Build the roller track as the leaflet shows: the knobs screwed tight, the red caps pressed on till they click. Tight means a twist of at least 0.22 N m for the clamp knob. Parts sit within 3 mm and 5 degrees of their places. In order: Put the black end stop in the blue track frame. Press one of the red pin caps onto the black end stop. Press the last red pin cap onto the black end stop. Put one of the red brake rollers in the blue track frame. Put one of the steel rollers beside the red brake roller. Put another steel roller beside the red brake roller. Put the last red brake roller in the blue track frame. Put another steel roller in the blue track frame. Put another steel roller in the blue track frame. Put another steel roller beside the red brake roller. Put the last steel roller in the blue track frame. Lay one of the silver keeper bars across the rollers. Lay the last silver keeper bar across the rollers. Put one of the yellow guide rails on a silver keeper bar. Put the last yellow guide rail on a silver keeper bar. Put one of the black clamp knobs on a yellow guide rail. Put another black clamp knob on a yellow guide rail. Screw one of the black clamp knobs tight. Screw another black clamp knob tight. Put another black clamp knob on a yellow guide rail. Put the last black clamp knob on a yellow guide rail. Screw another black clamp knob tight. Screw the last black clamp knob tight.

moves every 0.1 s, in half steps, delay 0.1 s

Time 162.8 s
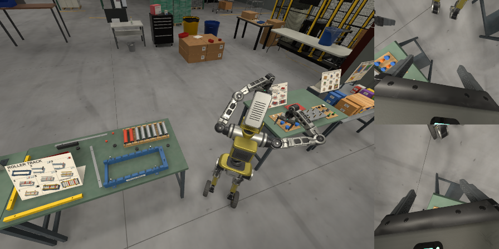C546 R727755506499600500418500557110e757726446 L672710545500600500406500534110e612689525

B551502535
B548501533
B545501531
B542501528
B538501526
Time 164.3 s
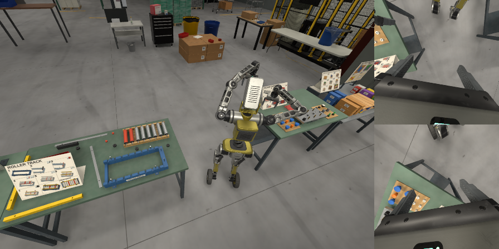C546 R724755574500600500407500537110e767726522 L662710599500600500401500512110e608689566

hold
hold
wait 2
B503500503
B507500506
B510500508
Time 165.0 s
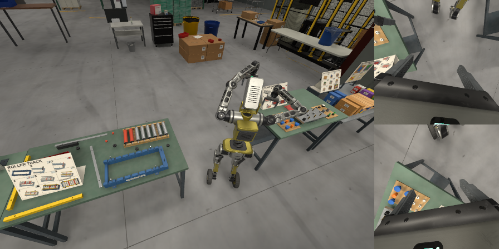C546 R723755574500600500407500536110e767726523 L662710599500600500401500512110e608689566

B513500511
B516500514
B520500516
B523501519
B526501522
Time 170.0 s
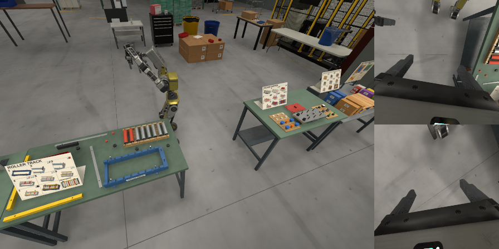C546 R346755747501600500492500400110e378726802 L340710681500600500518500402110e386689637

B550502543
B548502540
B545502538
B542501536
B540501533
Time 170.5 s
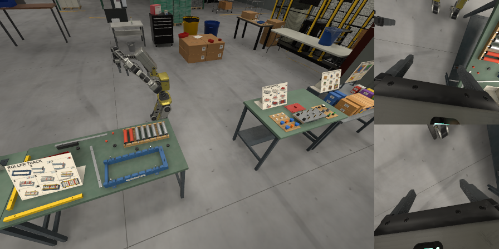C546 R312755725501600500508500400110e336726784 L316710658500600500533500406110e369689623

B537501531
R501500502 B534501529
B531501526
B528500523
B524500521
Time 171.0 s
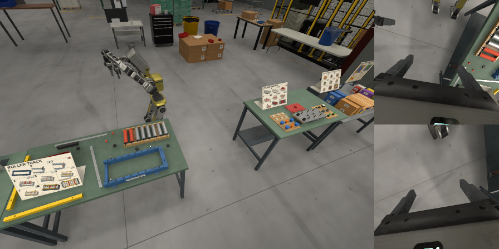C546 R292755707501600500518500402110e312726771 L303710641500600500543500410110e360689613

L501500502 B521500518
R503498501 B518501515
L501500502 B515500513
B512500510
B509500507
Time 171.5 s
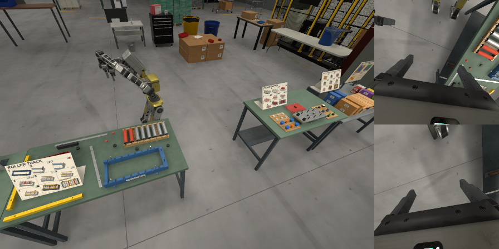C546 R279755694501600500525500403110e294726759 L295710629500600500549500413110e353689605

B506500504
hold
hold
hold
hold
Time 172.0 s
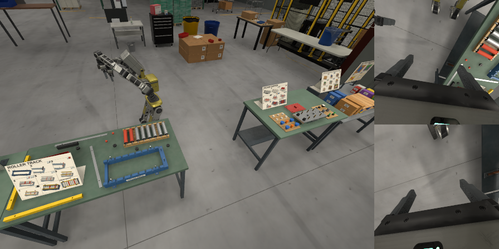C546 R277755692501600500526500403110e293726758 L293710628500600500550500413110e353689604

hold
hold
B507500498
B518500493
B531500489
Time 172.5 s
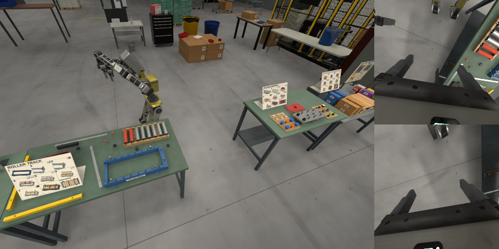C546 R276755692500600500526500403110e292726757 L292710627500600500549500413110e352689604

B542499485
B551499482
B557499479
B560499478
B562499477
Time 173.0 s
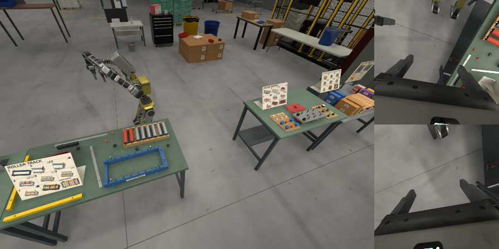C546 R254755687500600500519500402110e276726752 L266710621500600500543500410110e327689594

B560499478
B556499480
B549499482
B540499485
B529499489
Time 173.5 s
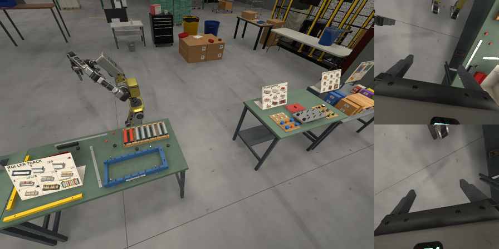C546 R226755682501600500511500401110e252726745 L232710616500600500536500407110e288689584

B517500494
hold
hold
hold
hold
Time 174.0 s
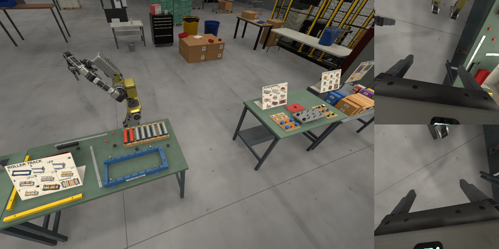C546 R224755682500600500510500400110e249726744 L229710616500600500535500406110e283689583

hold
hold
hold
L498514481501486497460
L495530459503472497460
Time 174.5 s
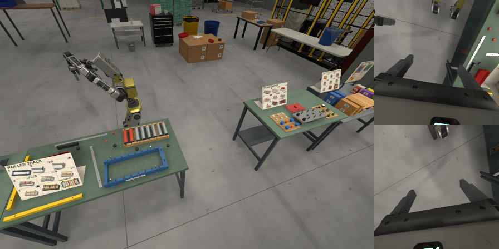C546 R223755682500600500510500400110e249726744 L229711614501600500539500408105e283689581

L493544440503458497460
L495554428504448494476
L492558423506444493500
L490560417506442493500e514514428
L490562417507442495500e519514433
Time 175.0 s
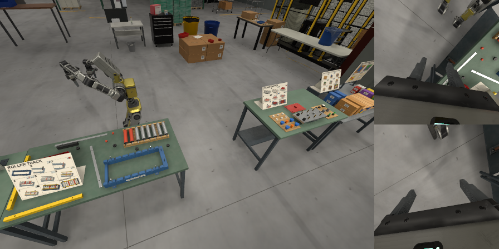C546 R223755682501600500510500400110e249726744 L226726594505600506577500437050e286692560

L491562419507442497500
L491560419507442497500
L488560418507442497500
L488560418508442499500
L488560418508440499500e524522450
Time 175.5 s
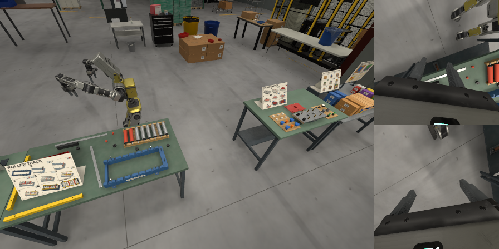C546 R223755682501600500510500400110e249726744 L223743571502599516599500488050e291698543

L488562418506440499500e525522456
L488560418507442501500
L487560416508442503500e522540451
L485562417508442503500e520544452
L485562417506442504500e522546455
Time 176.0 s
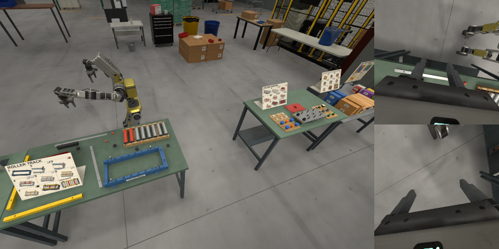C546 R223755682500600500510500400110e249726744 L220761548490597521590499544050e297708530

L485560417505442507500e521540463
L486560414505442507500e520542467
L486560412505442507500e517546469
L486562412505440507500
L486560414503440507500
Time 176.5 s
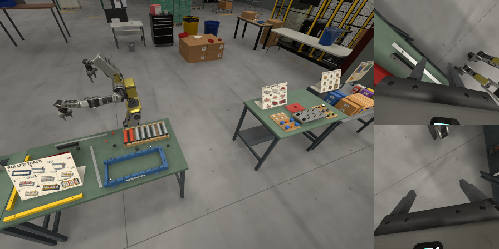C546 R223755682500600500510500400110e249726744 L216776527475595517556500583050e301718522

L486560414501442508500e508540483
L487560412501442508500e503542486
L487562410501440508500e499538492
L487560412500442509500e491538495
L489560415500446509500
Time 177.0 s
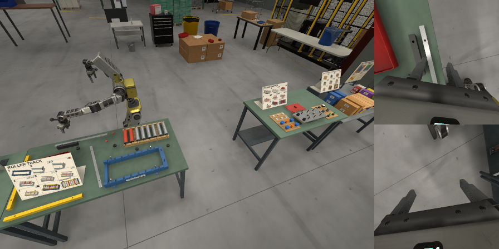C546 R223755682500600500510500400110e249726744 L212795500462593499497500600050e302731518

L489556424499450507500
L492548442498462505500
L495538463498474505500
L498526481497486503500
L498514495
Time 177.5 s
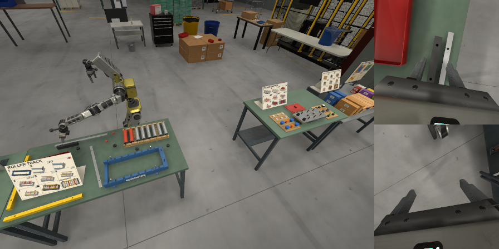C546 R223755682500600500510500400110e249726744 L211807486460591486465500594050e297738519

hold
L498500501
L500500500
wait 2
L500520500
L500542500
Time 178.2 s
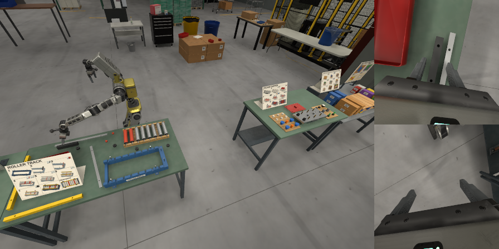C546 R223755682500600500510500400110e249726744 L211808485460590485466500594050e297738519

L500556500
L500560500502500499500
L498558501
L498550501
L500534500
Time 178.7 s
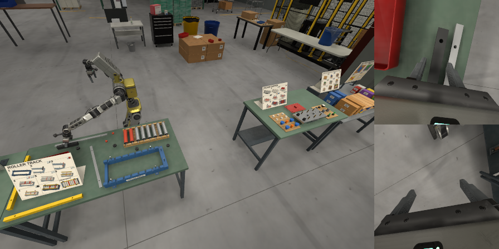C546 R223755682500600500510500400110e249726744 L211825486461591486466499594050e293749522

L500522500
hold
hold
hold
L502500499500500500460
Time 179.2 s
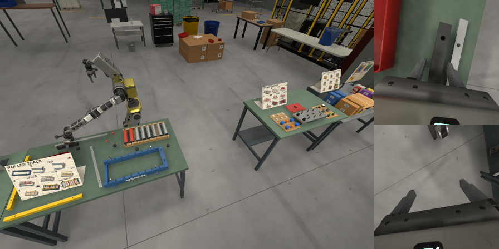C546 R223755682500600500510500400110e249726744 L210828486460591486466499594050e292751523

L500500500500500500460
L500500500500500500468
hold
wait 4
L500484500
L500464500
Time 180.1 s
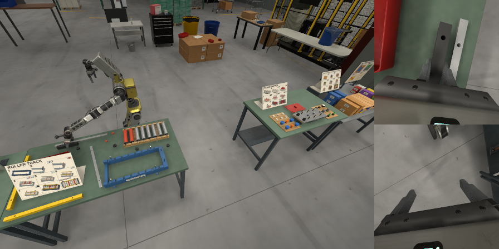C546 R223755682501600500510500400110e249726744 L211827486460591486466499594026e293750522

L500440500
L500426500
L500420500
L500422500
L500432500
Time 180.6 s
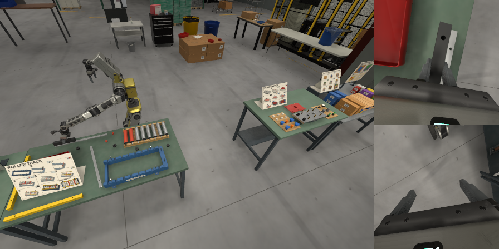C546 R223755682501600500510500400110e249726744 L211808485460591486466499594026e297739519

L500448500e504468500
L498470501
hold
L500500500
hold
B499500501
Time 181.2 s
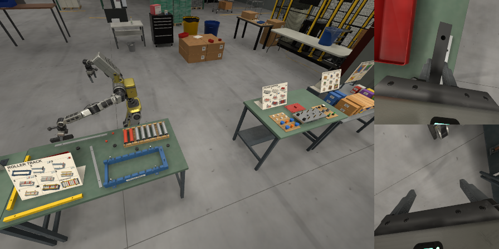C546 R223755682501600500510500400110e249726744 L211801485460591486466499594026e298734519

B493500507
B482500519
L504496500498500501500 B470499533
L506496499 B459498545
R502498499 L504496498 B450498554
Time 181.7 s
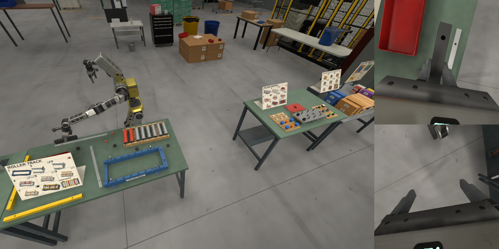C546 R229755678501600500517500401110e251726741 L231801481462591483459500591026e321734522

L504496498 B444497561
B439496567
B437496569
R501500502 L501498502500498500500 B438496568
B442496565
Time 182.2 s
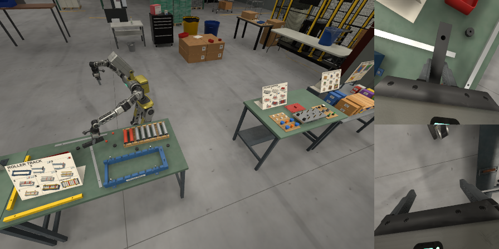C546 R252755668501600500541500409110e258726734 L303800477467591474437500578026e381734540

B447497559
B455498550
L496498502 B465498539
L496500500 B476499527
R496502500 B488500513
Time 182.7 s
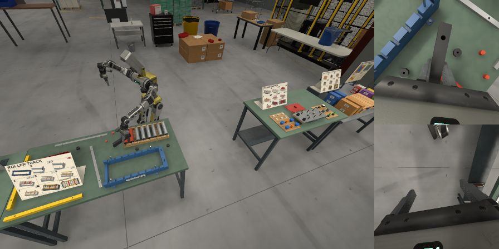C546 R271755664500600500558500418110e263726730 L358800487473591468423500564026e418734561

R498502501 L495502498
L493502499500502500500
hold
L503498501500500500500
hold
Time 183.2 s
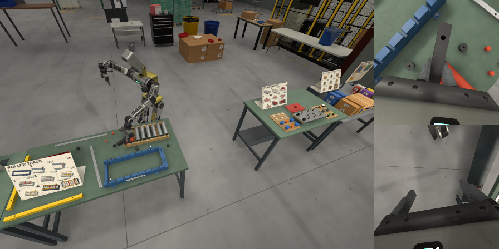C546 R272755664501600500559500419110e263726731 L361801488473591467423500564026e419734561

hold
hold
B501500501
B509500508
B522500519
B535501531
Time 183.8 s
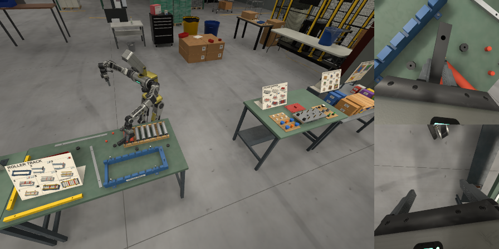C546 R272755662500600500560500420110e262726728 L362800487473591467422500563026e419734561

R498502495 L500504496 B546502542
R500500496 L504502498 B554503549
B559503552
B559502553
B556502550
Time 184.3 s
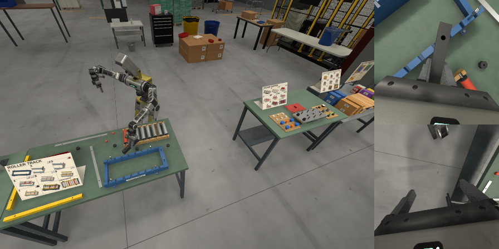C546 R260755617501600500573500432110e237726676 L382801462480591463412500547026e425734544

B549502544
B539502535
B526501524
L499496503 B512500512
R499498507 L497494503
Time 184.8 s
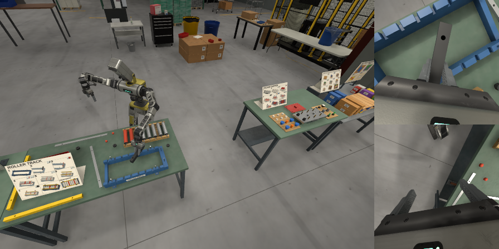C546 R257755584501600501582500442110e228726645 L398801446485591461406500535026e429734534

hold
R501500502
hold
hold
hold
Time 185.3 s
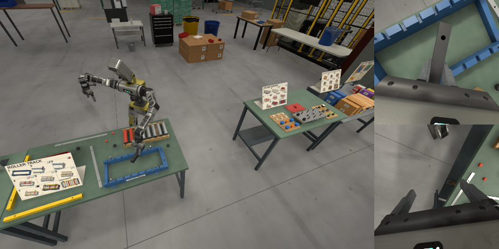C546 R258755584501600500582500443110e227726644 L398801446485591461406500535026e429734534

hold
hold
L526496504500490500500e518500505
L554492509500480500500e536500513
L582490512500470500500e549498522
L598490514500464500500e553498527
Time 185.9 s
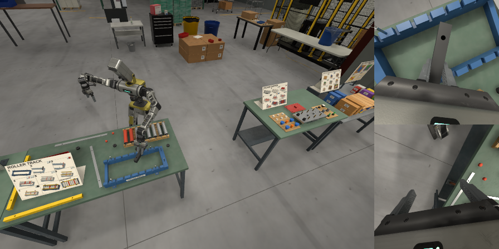C546 R258755584501600500582500443110e227726644 L407800447490591459403500525026e433734536

L607488514500460500500e551500528
L610488517500458500500e547500527
L610488517500458500500e543506527
L610490517500458500500e535504524
L599498516500464500500
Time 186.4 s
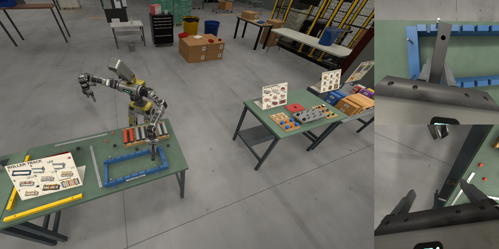C546 R258755584501600500582500443110e227726644 L440797452507591459402500481026e449735545

L577504512499470498500
L552514508499480498500
L530518504500490500500
L512516503500496500500
L503508501
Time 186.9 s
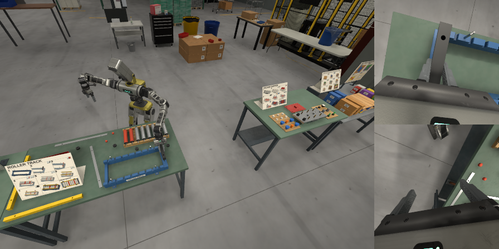C546 R258755583501600500582500443110e227726644 L453800454514591460406500465026e451736547

hold
hold
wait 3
L498504501
L498508501
L500508500
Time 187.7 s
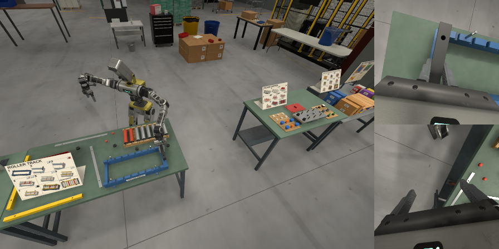C546 R257755584501600500582500443110e227726644 L453801454514591460406500466026e451737547

L500508500
L500508500
L500508500
L500510500
L500510500
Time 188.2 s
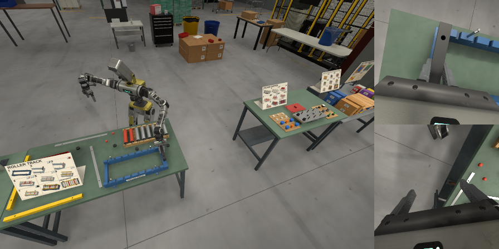C546 R258755584501600500582500443110e227726644 L453804454514591460406500466026e451738546

L500508500
L500506500
hold
hold
hold
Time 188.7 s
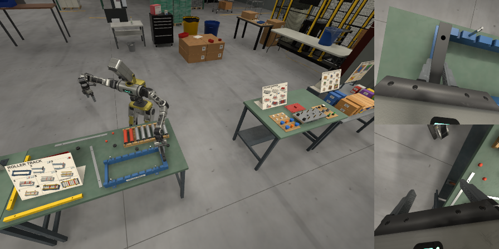C546 R258755584501600500582500443110e227726644 L453806454514591460406500466026e451739546

L500508500
L500518500
L500526500
L500528500
L500528500
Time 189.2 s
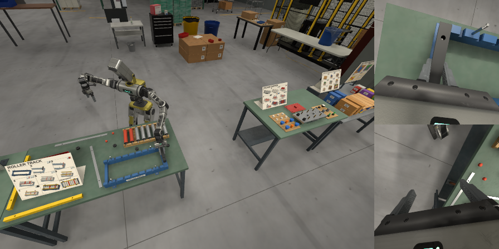C546 R258755584501600500582500443110e227726644 L453811454514591460406500466026e450741545

L498524501498500501500
L498518501
L501510502
L500504500
hold
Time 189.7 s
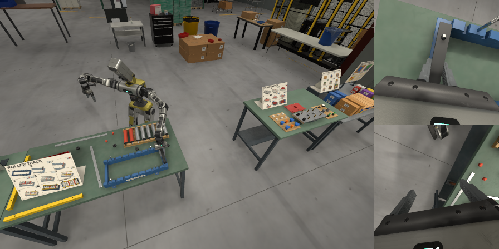C546 R257755584501600500582500443110e227726644 L453815454514591460406499466026e449743545

hold
L500502500499500498514
L500502500497500499512
L502502499498500501500
L502500499
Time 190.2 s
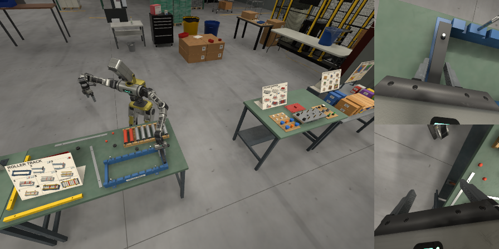C546 R257755584501600500582500443110e227726644 L453816454514590460406499466038e449743545

hold
hold
hold
hold
L500480500
L498460501
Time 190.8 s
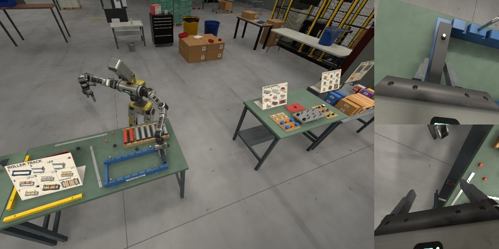C546 R258755583501600500582500443110e227726644 L453814454514590460406499466038e450742545

L489448505500504500500
L475448507500510500508
L451460513497518499500
L427476519497528499500
L411492526497534499500e511486510
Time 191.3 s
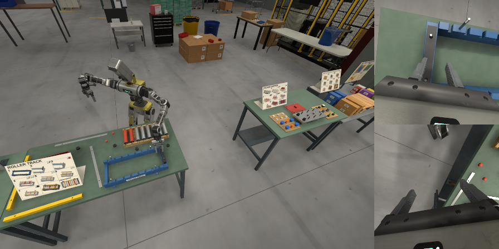C546 R257755584501600500582500443110e227726644 L442803457509590457402499479046e454737549

L401500528497538499500
L395502531498542501500
L395504531498542501500
L395504531498540501500
L393504530496540502500
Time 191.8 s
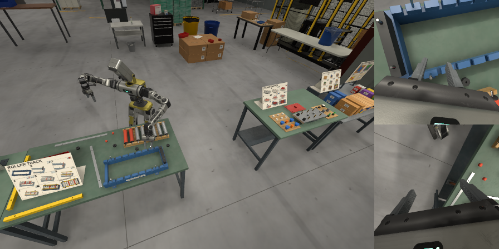C546 R258755584501600500582500443110e227726644 L413803465492588454402500517046e455736550

L394504531496542502500
L394502533498542501500e479492483
L394502531499540503500e473490479
L394502531497540503500e471492478
L396504532497540503500
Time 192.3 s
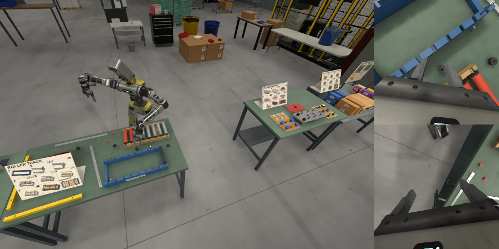C546 R257755584500600500582500443110e227726644 L384804474473587458416500554046e448734545

L397502534499540503500
L395502535498542501500
L395502535497542503500
L397502534497540503500
L397502534499540503500e442502473
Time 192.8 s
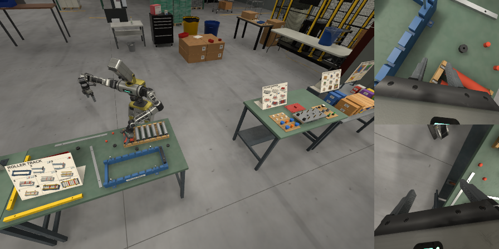C546 R258755584500600500582500443110e227726644 L355804484457585471443500582046e436736537

L397502534499540503500
L397502534498540505500
L398504536498540505500
L398502536499540503500
L398502536499540503500
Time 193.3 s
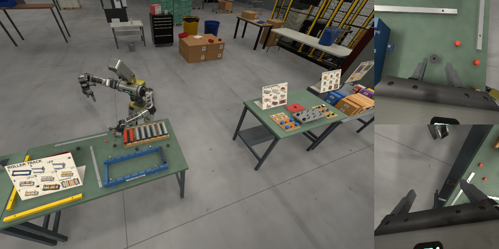C546 R258755584500600500582500443110e227726644 L326805494447584489479500598046e417740531

L401504537500540504500
L408506534500538504500
L415508531499534503500
L436512524499526503500
L459514516501518502500
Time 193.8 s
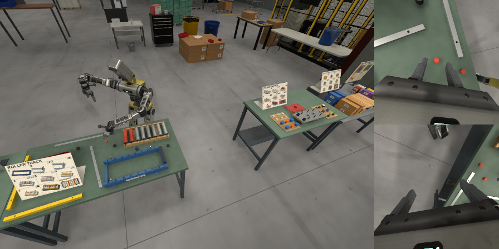C546 R257755584500600500582500443110e227726644 L303807502444582506511500599046e399747529

L479512507
L493510503498502501500
hold
L502502499500500500500
hold
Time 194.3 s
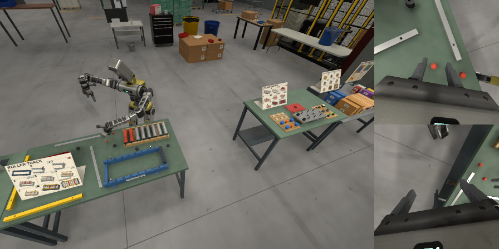C546 R258755584500600500582500443110e227726644 L299809504444582509517500599046e393751530

hold
hold
L500518500
L502540499
L502558499
L502564499
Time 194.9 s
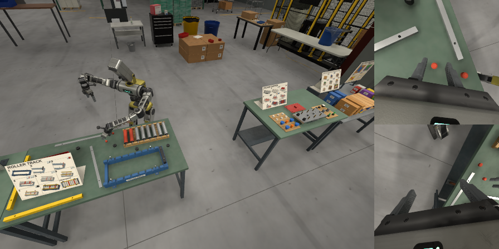C546 R257755584501600500582500443110e227726644 L299814504444582510517500599046e393753531

L501558502
L501548502
L500534500
L500520500
L499508498
